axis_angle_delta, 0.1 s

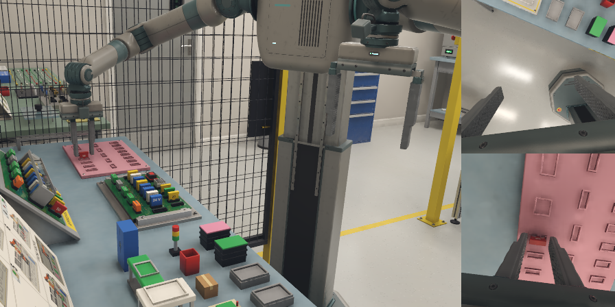R 392 -617 41, 0 0 -100, -86 50 0, 39. L 542 333 299, 0 0 -100, 0 -100 0, 128. Base. Camera 1381 531 514, -82 -48 -30, -52 86 4

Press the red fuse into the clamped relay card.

right position: 0.0 0.0 -0.4; rotation: -0.85 -0.52 0.08 0.2
left position: 0.0 0.0 0.0; rotation: -0.93 0.36 -0.07 0.1
base: 0.0 0.0 0.0
